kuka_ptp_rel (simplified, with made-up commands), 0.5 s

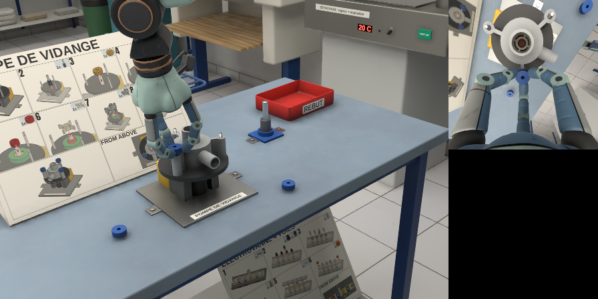R joints -40 37 80 -18 62 -124, 453 333 127, 7 -18 -98, -99 11 -10, 19, tips 0 -19 148, 16 9 147, -13 8 146. Torso joints 274. Base. Camera -247 751 514, 72 -54 -44, -62 -78 -5

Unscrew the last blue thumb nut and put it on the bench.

PTP_REL {A1 0.10, A2 -0.15, A3 0.23, A4 0.01, A5 -0.10, A6 -38.03}
GRIP(4.1)
SET_index({index_x -0.7, index_y -1.4, index_z -1.0})
